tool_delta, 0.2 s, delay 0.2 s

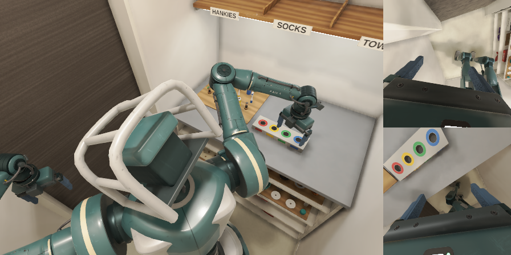R 356 732 554, 0 100 0, 51 0 -86, 110. L -566 692 309, 0 100 0, 91 0 41, 110. Base. Camera 943, -7 76 64, 100 9 0

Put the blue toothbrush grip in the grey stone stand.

R501499501499500500500 L502501500500500500500 B564466558
